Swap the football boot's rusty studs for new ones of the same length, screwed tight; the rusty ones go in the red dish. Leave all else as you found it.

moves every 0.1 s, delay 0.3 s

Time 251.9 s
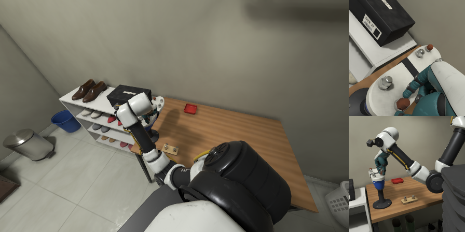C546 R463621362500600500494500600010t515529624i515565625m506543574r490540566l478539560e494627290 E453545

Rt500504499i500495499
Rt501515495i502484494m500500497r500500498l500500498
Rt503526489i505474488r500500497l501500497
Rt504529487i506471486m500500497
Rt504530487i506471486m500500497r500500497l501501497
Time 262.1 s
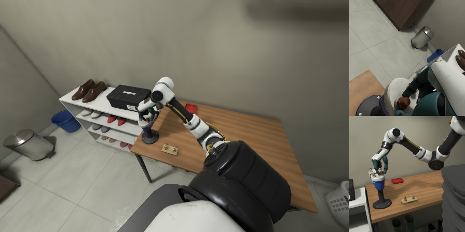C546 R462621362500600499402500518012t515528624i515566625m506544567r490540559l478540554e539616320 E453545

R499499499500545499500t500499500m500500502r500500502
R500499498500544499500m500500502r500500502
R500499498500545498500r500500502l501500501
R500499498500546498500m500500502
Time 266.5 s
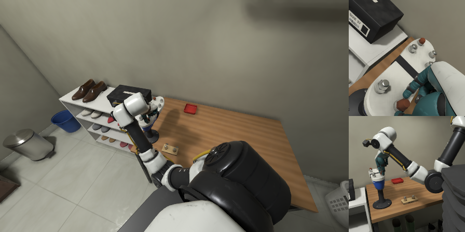C546 R463621362499600500521500598008t515530625i515563626m506543574r490540566l479539560e489625289 E453545

R500499499500471500500t501511497i502488496m500500497r500500497l500500497
R499498499500453500500i501489497l501500497
R500498498501448500500t501513496i502488496m500500497r500500497
R500498499501452500500t501514496i502487496m500500497r500500497l501501497
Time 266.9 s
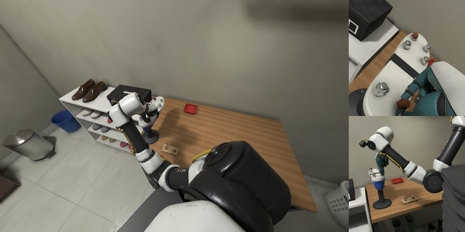C546 R463621362500600500519500598005t515531624i516560625m506544574r490540565l479539559e489625288 E453545

R499498499500454500500t500511497i502490497m500500497
R499498499500455500500t499509497i501492497m500500497r500500497
R499498498500456500500t499508498i501494498m500500497r500500497l500500498
R499498498499456501500t498506498i500495498m500500497
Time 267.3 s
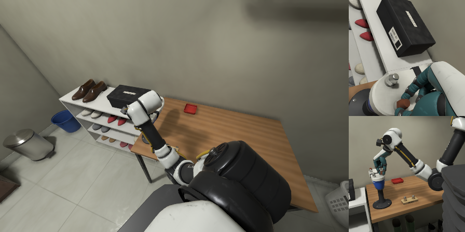C546 R462621362500600500454500589004t517532624i516559625m507544570r491540561l479539555e504629296 E453545

R499498498499454501500m500500497r499501499l500501499
R500498498499453501500t498508498i501493498m500501498r499501499l500501499
R499498498499448500500t499509497i502491497m500501498
R499498499499446500500t500507498i502491498r500501499
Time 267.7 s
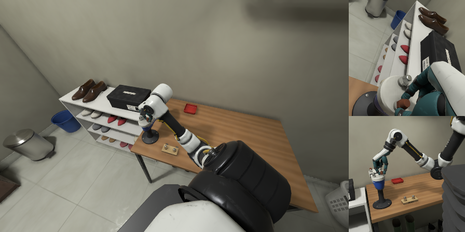C546 R462621362501600501407501538005t516532624i516560625m507544566r491540558l479540553e534620316 E453545

R499498499499455501500t500502499i500497499m500499500r501500500
R499498499499472501500t500498500i499501500m500499501r500500501l500500501
R500498499500507501500t500497500i499504500
R501498499500538500500t500496500i500505500
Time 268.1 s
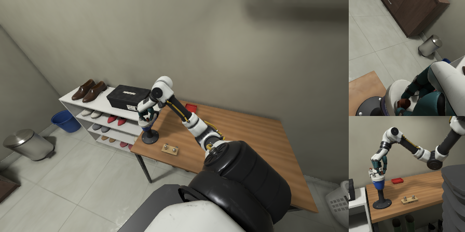C546 R462621361501600500404501471005t516532624i516560626m507545564r490541558l479541552e535611326 E453545

R501498498500553500500
R500498498500554501500t500498500i500504500m500500502r500500502l501499502
R499498499500552501500t499499500m500500504l501498503
R498498500501547500500
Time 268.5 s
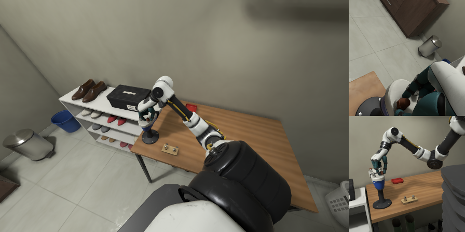C546 R462621362501600500400501503011t516528624i515564626m507544565r490541559l478541553e540614323 E453545

R498499500501544499500r500500502l500499503
R499499499500544499500m500500502r500500502
R500499498500544499500r500500502
R501499497500545499500m499500502r500500502l500500502
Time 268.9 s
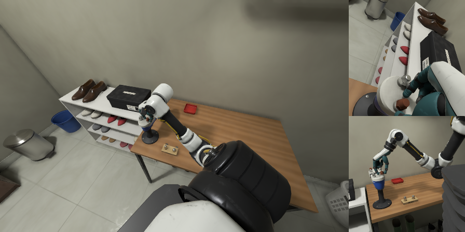C546 R462620362499600500424499565014t515527624i515567626m507544569r490540561l479539556e524626308 E453545

R500499497500548499500m499500502r500500502
R500499498500550499500t500503500i500496500m500500504r500500503
R499498498500545498500t500504500i500494500
R499498498500537498500t500504500
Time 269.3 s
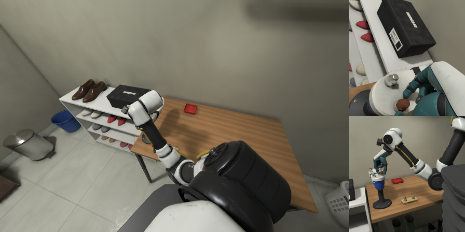C546 R462621362499600500476500597014t515527624i515567626m506544571r490540564l479539559e500629293 E453545

R499498498500523499500t500504500i500495500
Rt500503500
Ri501495498
Rt501508497i502490496m500500498r500500498l500501498
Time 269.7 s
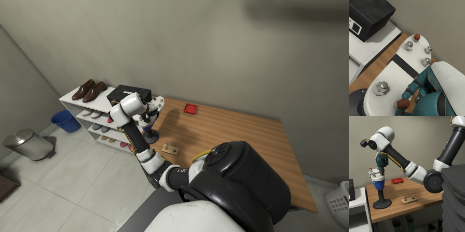C546 R463621362500600500527500596007t515531624i515562626m507544574r490540566l478539559e488625288 E453545

Rt501512496i502487495m500500497r500500497l501500497
R500498498500491500500t501513496i502487496l501501497
R500498499500470500500t501513496i502486495m500500497r500500497l501501497
R500498499500453500500m500500497r500500497
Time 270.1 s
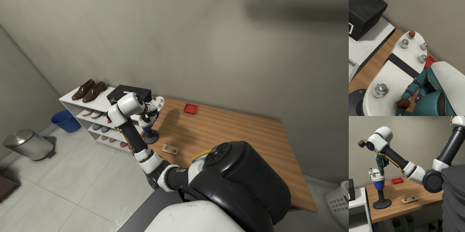C546 R462621362500600500528500596005t515532624i516559625m507544572r490540564l478539558e487625288 E453545

R500498499500449500500m500500497l500500498
R500498499500452500500t501513496m500500497r500500497l500500498
R499498499500455500500
R499498499500456501500m500500497r500501497l500501498
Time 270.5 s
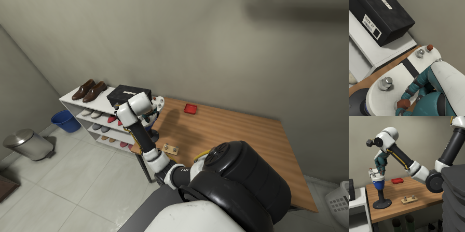C546 R462621362500600500485500599004t515532624i516559625m507544569r490540561l479540555e494627290 E453545

R499498499500457501500
R500498498500456501500t500514495m500500497r500501498l500501498
R500498498500454500500
R499498498499452500500
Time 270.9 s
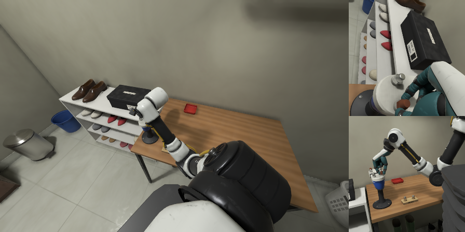C546 R462621362501600500425500566005t516532624i516558625m507544566r490541558l479541552e522626307 E453545

R499498498499447500500m500501498r499501499
R499498499499446501500t500508498i502491497m500501499
R500498499499453501500t500502500i500498500m500500501r500500501
R500498499499474501500t501499500i500502500m500499501r501499501
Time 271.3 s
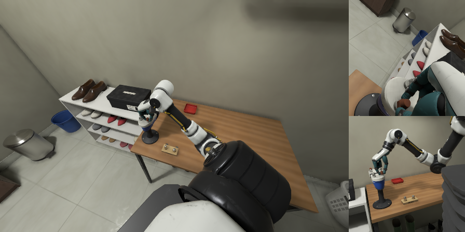C546 R462621361501600501400501505004t516533623i516559625m507544564r490542557l478541551e538615322 E453545

R500498499499510500500t500497500i499504500
R500499499500541500500t500497500
R501498499500554500500
R500497498500554501500i500503500m500500502r500499502l500499502
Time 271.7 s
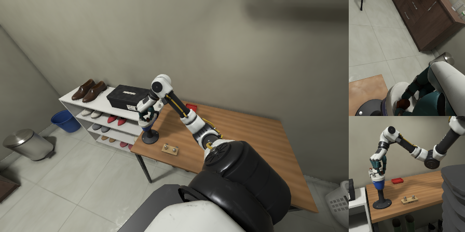C546 R462621361501600500404500471007t517530624i516561625m507544564r491541557l478541551e536611326 E453545

R499498499500551501500t499499500m500500504r499500504l501497503
R498499499501548500500r499500504
R499499500501545499500t499499500i500501500m499500504r499500504l500499504
R499499499500544499500m499501504r500500504l500500503
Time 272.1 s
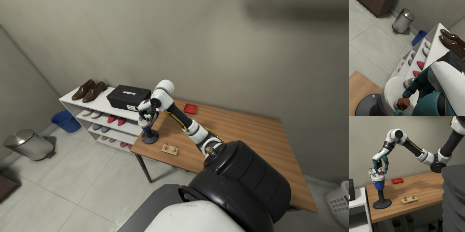C546 R462620362499600499409500541011t516528624i515565625m507544566r491540559l479540553e534620316 E453545

R500498498500543499500m499501504r500500504
R501499498500545499500m500500502r500500502l500500502
R501498498500549499500m500500502r500500502
R500499498500551499500t500504500i500496500m500499503l500500503
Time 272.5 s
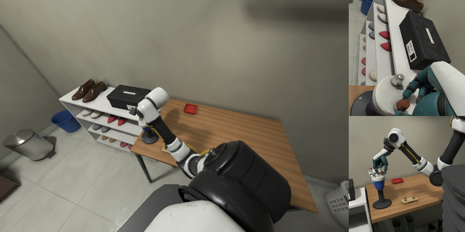C546 R462620362499600500442500582013t515528624i515567625m506544570r490540564l479539556e516628303 E453545

R499498498500545498500
R499498498500534498500i500496500
Rt499503500i500496500
R500499499500499499500t500499500i500499500
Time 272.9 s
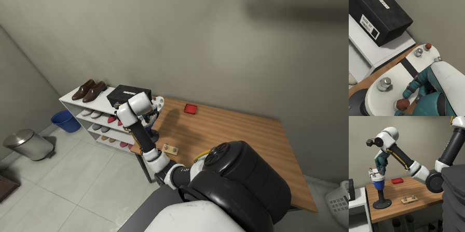C546 R463621362499600500511500599009t515530624i515564625m506543574r490540566l478539559e491626289 E453545

R500499499500474500500t500504499i500496499m500500499r500500499l501501499
R500499499500454500500t501510497i501491497m500500497r500500497l501500497
R500498498501448500500t501515495i502486495
R500497499501450500500m500500497r500500497l501500497
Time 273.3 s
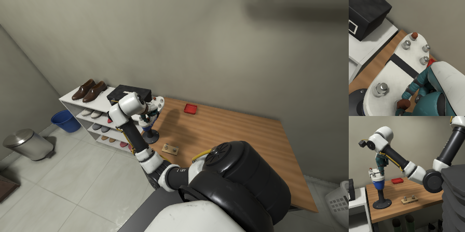C546 R463621362500600500520500598007t515530624i516562625m506543574r490540566l478539560e488625289 E453545

R499497499500453500500t500514496m500500497r500500497l501500497
R499497499500454500500m500500497
R499497499500456501500m500500497r500500497l500500498
R500497498500456501500t499515495m500500497r500500497l500500498
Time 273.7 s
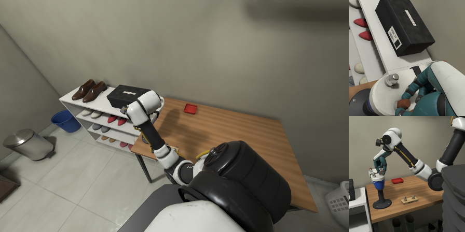C546 R462621362501600500455500589004t516532624i516559625m506544571r490540563l479539556e503629295 E453545

R500498498499455501500
R499498498499452501500m500500497r500501497l500501498
R499498499499448501500
R499498499500445501500t500511497i502489497m500500498
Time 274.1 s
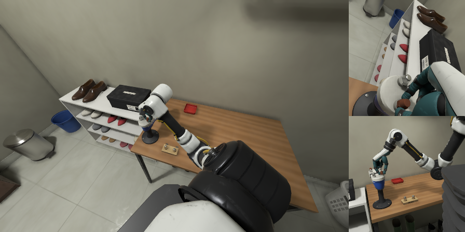C546 R462621362501600500408501540004t516533624i516560625m506544567r490540559l479539553e534621316 E453545

R499497499500452501500t500504499i501496499m500500501r500500501l500500501
R499497499500467501500t500499500i500501500r500499501l500499501
R499498499500502500500t500497500i499503500r500499501
R500498499500535500500t500497500
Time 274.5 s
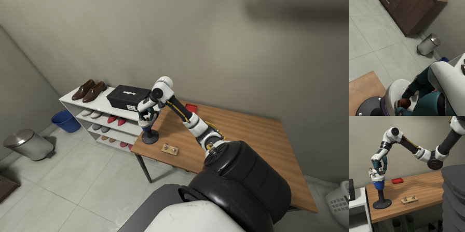C546 R462621362501600500402501479004t516533624i516560625m506544565r490541557l479540552e538612324 E453545

R501498498500553500500i500502500
R500498498500556501500t499499500i500502500m500500502r500500502l501500502
R499498498500552501500t499499500i500502500l500500503
R498498499500548500500t499499500m500500502
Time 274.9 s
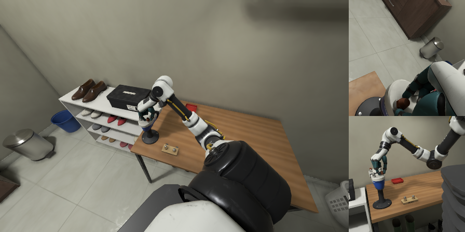C546 R462621362501600500400501492009t516529624i515563625m507544566r491540558l478539553e538612325 E453545

R499499500500545500500i500502500m500500502r500500502l500500503
R499499499500544499500t500498500m500500502l500501503
R500499498500543499500m500500502r500500502
R500499497500544498500m500500502r500500502l500500502
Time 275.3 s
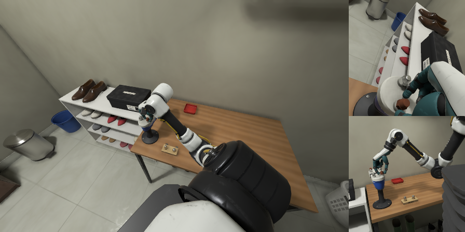C546 R462620362499600499423500564011t516528624i515566625m507544568r491540561l478539556e525626309 E453545

R501499498500548498500m500500502
R500499498500550498500t500502500i500498500m500500504r499500503l501499501
R499499498500545499500t500503500i500496500
R499498498500537499500
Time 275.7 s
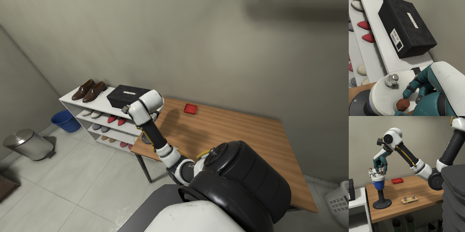C546 R462620362499600500467500594013t516527624i515567625m507544571r491540563l478539559e506629297 E453545

R499498498500523499500t500503500i500496500
Ri500496500
Rt499503500
Rt499500500
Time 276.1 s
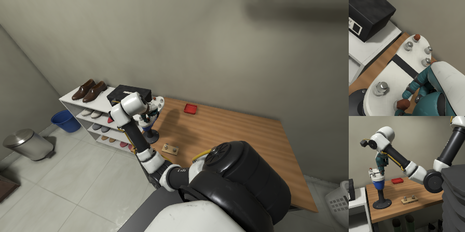C546 R463620362499600500523500597009t516529624i516563625m507544574r490540565l479539560e490625289 E453545

Rt500506499i501493498m500500498r500501499l500501499
R500499498500491500500t501512497i502488496m500500497r500500497l501500497
R500499499500470500500t501514496i502486495m500500497
R500499499500453500500t501514496i502485495m500500497r500500497l501500497
R500498499501448500500m500500497r500500497l501500497
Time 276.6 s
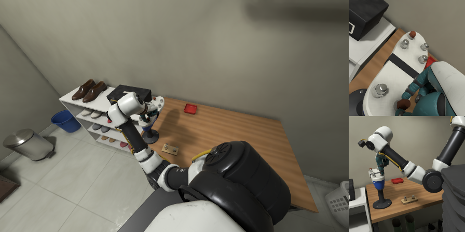C546 R462620362500600500527500596006t515531624i516561625m507544574r490540565l479539559e488625288 E453545

R500498499501452500500t501514495m500500497
R500498499500455500500m500500497r500501497l500500498
R500498499500456500500
R499498499500456501500m500500497r500501497l500500498
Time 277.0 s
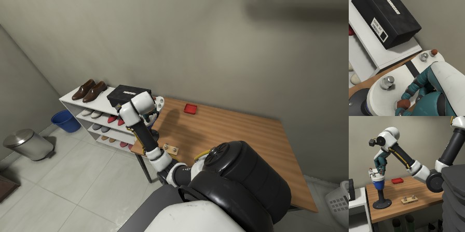C546 R462620362500600500476500597004t516532624i516559625m507544570r490540561l479539556e499628293 E453545

R500498498500456501500
R500499498499455500500m500500497r500501498l500501498
R499499498499451500500
R499498499499446500500
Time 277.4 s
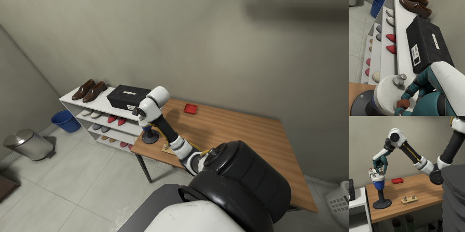C546 R462620362501600501424500565005t517532624i516559625m507544567r490541559l479539554e523626308 E453545

R500498499499446501500t500509498i502491497
R500498499499454501500t500502499i500498499
R500498499499473501500t500498500i500501500m500500501
R500499499499508500500t500496500i499503500
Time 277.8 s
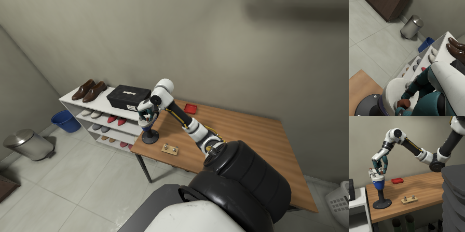C546 R462620362501600501400501504004t516533624i516559625m507544564r490542557l478540552e538614322 E453545

R500499499500539500500t500496500i500504500
R501498499500553500500
R500497498501554501500t499500500i500504500m500500502r500499502l500500502
R499498499500551501500t499500500m500499505r500497503
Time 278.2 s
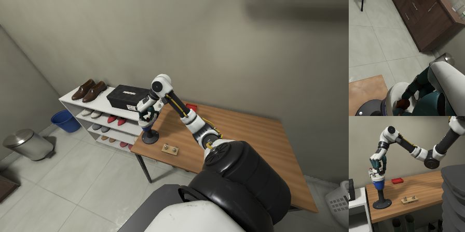C546 R462621361501600500403501477009t517529624i515562625m507544565r490542557l478540552e539612324 E453545

R498499499500547500500r500499506l500499505
R499499500500545499500m499500505l500499503
R499499499500545499500t499499501m499500505r500500503
R500498498500545499500m499501503r500500502l501500502
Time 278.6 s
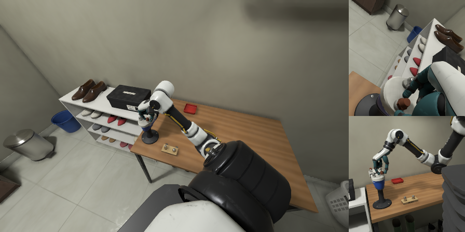C546 R462620362499600500408500539012t516528624i515566625m507544567r490540558l478540553e535620316 E453545

R500499497500546499500m500500502r500500502
R500499498500548498500m500500501r500500502
R500499498500551498500r500500502l500500502
R499498498500554498500t500502500
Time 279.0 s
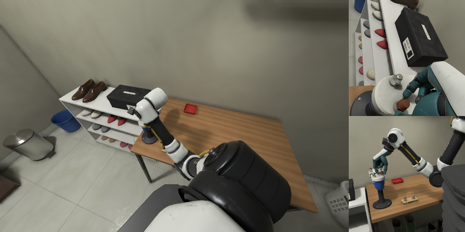C546 R462620362498600499454500589013t515527625i515567625m506543573r490540563l479539557e505629296 E453545

R499498498500546499500t500506500i500495500
R499498498501528499500
Rt500505500i500495500
R500498498500500499500t500502499i500499499
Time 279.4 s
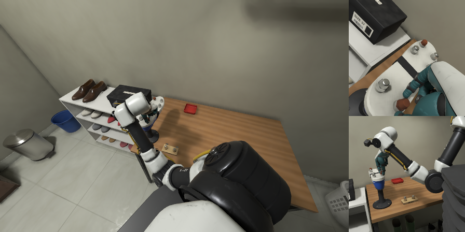C546 R463620362499600500523501597012t515528625i515567625m506543574r490540566l479539559e488625289 E453545

R500498499499482499500t500506498i500495499m500501499r500501499l500500499
R500499500500460500500t501512496i501490497m500500497r500500497l500500497
R500499499500448500500t501516495i502487496l501500497
R500498499501447500500m500500497r500500497
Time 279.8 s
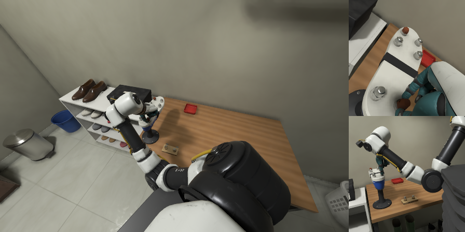C546 R463620362500600500536500593006t515532625i516562625m506543574r490540566l479539559e487624289 E453545

R500498499500449500500t500516495i502487496m500500497r500500497l501501498
R499498500500452500500m500500497r500500497l501501498
R499498500500454500500m500500497r500500497l500500498
R499498499500455501500m500500497r500500497l500500498
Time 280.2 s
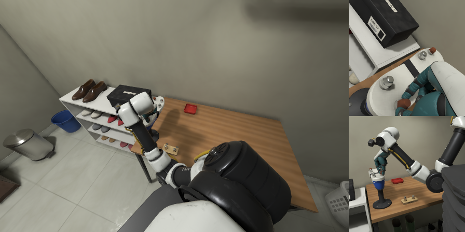C546 R462621362500600500479500598004t516533624i516560625m506543571r490540563l479539556e498628292 E453545

R499498498500455501500t500515495i502490496m500500497l500500498
R499498498499455501500t499514496i502491497m500500497r500501498l500501498
R499498499499451500500t499512496m500500497
R499498499499446500500t499513496
